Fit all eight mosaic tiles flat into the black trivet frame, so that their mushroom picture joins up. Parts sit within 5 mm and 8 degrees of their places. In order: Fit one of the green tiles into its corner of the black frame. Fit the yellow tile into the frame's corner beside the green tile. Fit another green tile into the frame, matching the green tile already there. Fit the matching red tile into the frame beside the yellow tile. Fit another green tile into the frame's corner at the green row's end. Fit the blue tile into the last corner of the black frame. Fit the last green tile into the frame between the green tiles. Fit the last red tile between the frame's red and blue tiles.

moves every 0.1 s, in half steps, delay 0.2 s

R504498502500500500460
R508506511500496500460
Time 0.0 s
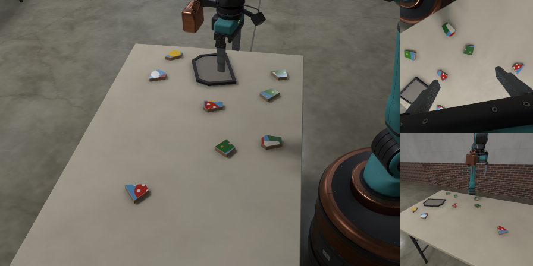C539 R517674540500600500464500407110

R516518525500490500464
R531538548500478500500
R544558571500468500500
R555576593500458500500
R561588606500454500500
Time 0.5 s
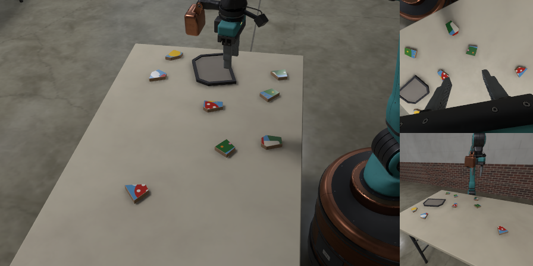C539 R520679544500600500471500404061

R565594612500450500500
R566596615499450502500
R566596615499448502500
R567596616502448501500
R566596613502448501500
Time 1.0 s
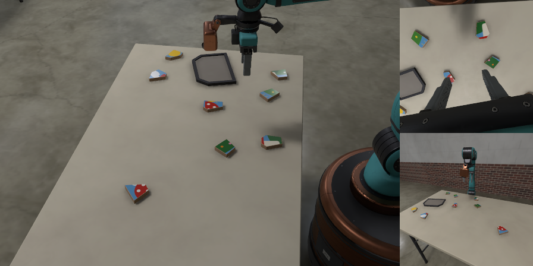C539 R531696564500600500502500400061

R566596613502450501500
R566600613500450500500
R566604615502448501500
R563606607503452499500
R555602596502456501500
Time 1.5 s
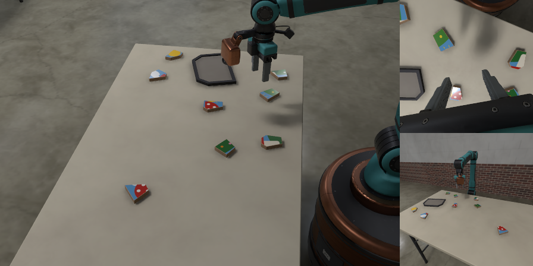C539 R547719591500600499542499409061

R543594576501466498500
R531580556500474500500
R520556534503484499500
R511530517502492501500
hold
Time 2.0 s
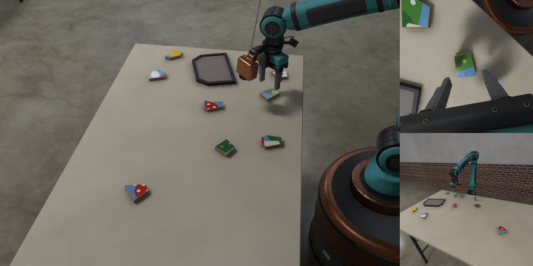C539 R557740608500600499566499425061

R502500501
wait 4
R503496499
hold
hold
hold
R501500498
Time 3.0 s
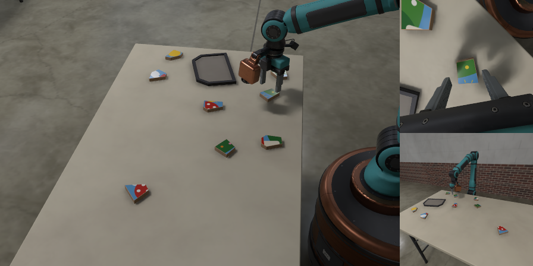C539 R558742609500600500567500426061

R500516500
R498534499
R500542500
R501536498
R503520499
hold
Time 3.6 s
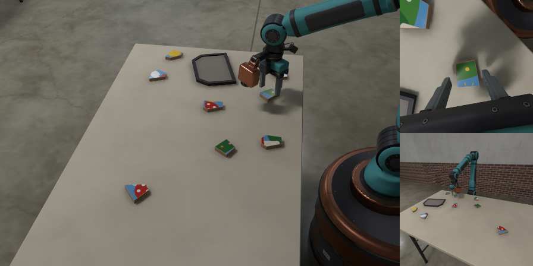C539 R557746609500600500567500426061

hold
R503498499500500500477
hold
hold
hold
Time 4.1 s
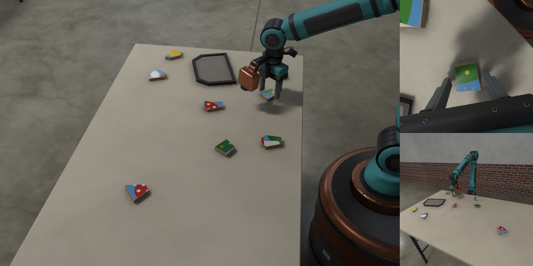C539 R557750609500600500567500426061

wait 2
R500488500500500500490
R499476502500502500500
R485452510500506500500
R469436520500514500500
R443432538500524500500
R422440551500534500500
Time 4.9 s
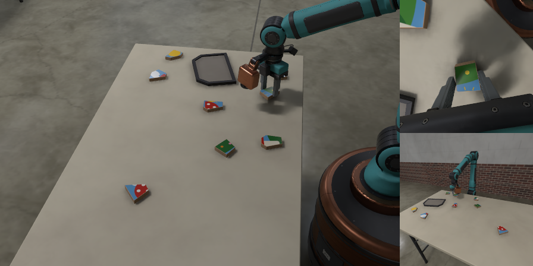C539 R557748609500600500567500426045

R405458563500540500500
R397474569500544500500
R393490572502546501500
R393502572502546501500
R401514565502542501500
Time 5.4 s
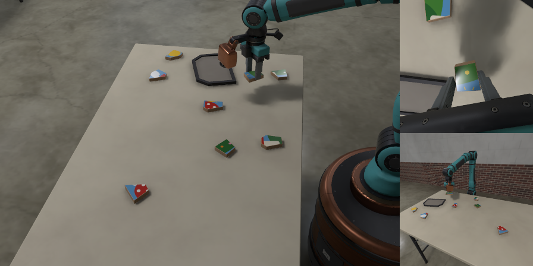C539 R541736620500600499547499412045

R415524557502536501500
R436530543502528501500
R454530530502520501500
R475520516
hold
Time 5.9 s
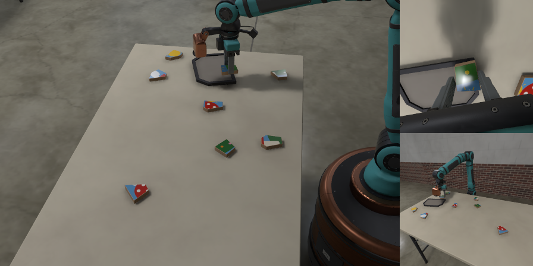C539 R522738633501600500521500402045

hold
hold
hold
hold
R499502497
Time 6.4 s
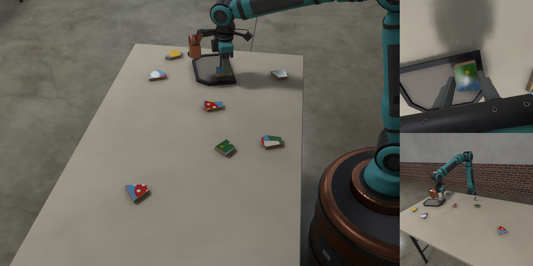C539 R517742636500600500514500401045

R497506496
R497510496500502500500
R500512500
R502510501
R503510499
R501510498
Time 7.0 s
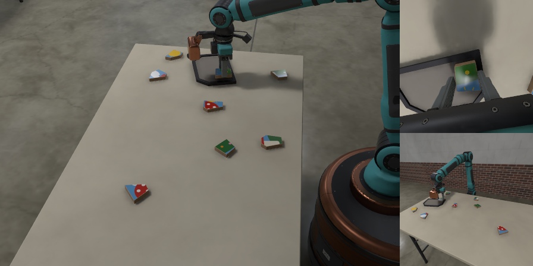C539 R517744636500600500514500401045

R501510498
R504510497
R506508497
hold
hold
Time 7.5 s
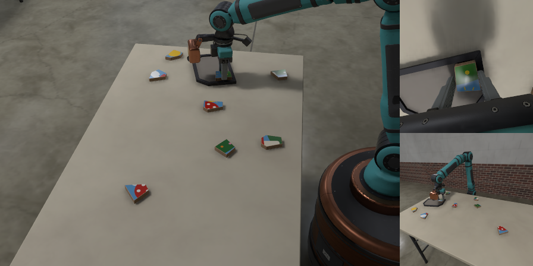C539 R517747636500600500514500401045

hold
R501498498500500500510
R501498498500500500509
hold
R502488501
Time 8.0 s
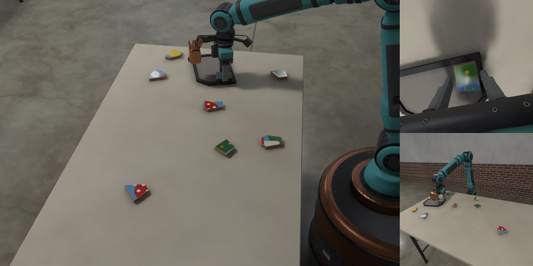C539 R517747636500600500514500401055

R499478502500498500510
R488458514500492500500
R471448528500482500500
R447446549500470500500
R426452567500460500500
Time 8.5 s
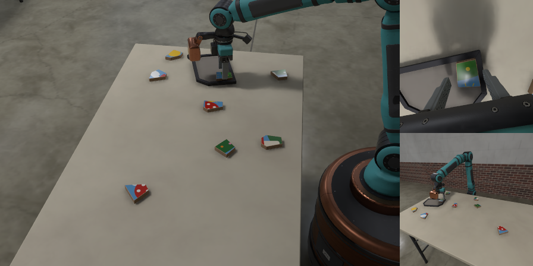C539 R516743637500600500516500401064

R410464583500450500500
R401478592500444500500
R396488596500442500500
R393496597500440500500
R395502598500442500500
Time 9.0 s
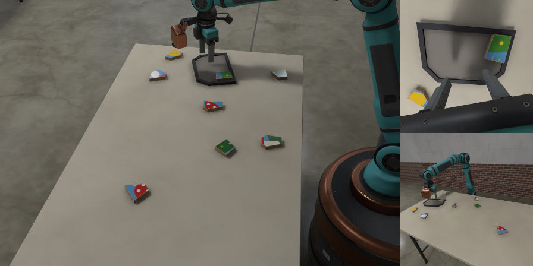C539 R499735652500600500547500412064

R397508595499442502500
R405516588499448502500
R418524576502454501500
R436532556502464501500
R456532540502474501500
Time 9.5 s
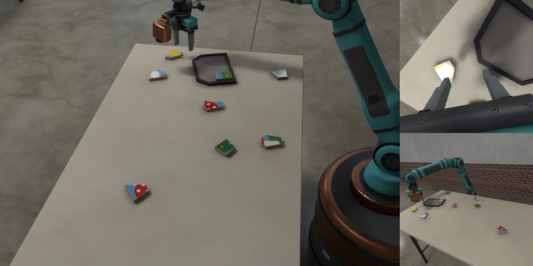C539 R478737673500600499579499439064

R477522522
R491510509
hold
hold
hold
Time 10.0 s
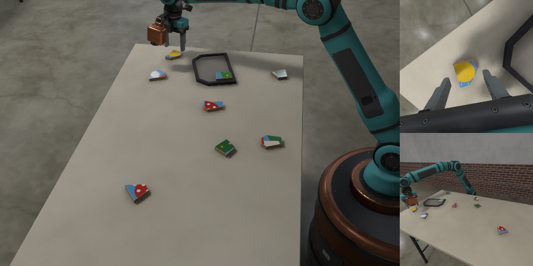C539 R470742680500600500587500451064

hold
R502516496500498500500
R500534496
R500542496
R500536496
R501518498
hold
